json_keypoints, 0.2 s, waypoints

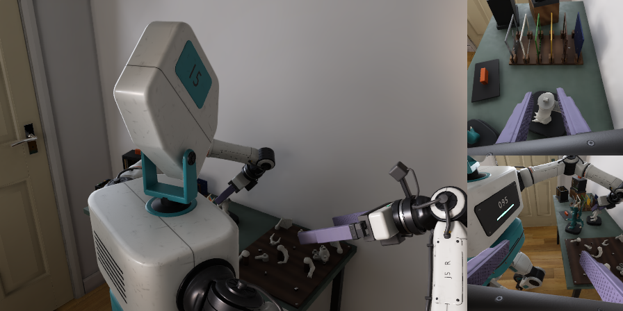R 335 -161 1072, -28 83 -48, 96 22 -18, 128. L 490 477 831, -27 62 -73, 90 44 4, 42. Camera -231 -671 1533, 52 77 -37, 83 -56 -1
{"right": {"points": [368.9, -261.1, 1129.2, 264.1, -177.6, 1085.4, 406.0, -144.8, 1058.8]}, "left": {"points": [522.5, 402.2, 918.8, 517.9, 490.6, 832.0, 461.9, 463.1, 829.4]}}

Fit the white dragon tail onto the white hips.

{"right": {"points": [369.2, -261.4, 1129.2, 264.5, -177.8, 1085.4, 406.3, -145.1, 1058.8]}, "left": {"points": [524.1, 394.0, 948.9, 527.4, 482.4, 862.0, 469.2, 460.0, 859.4]}}
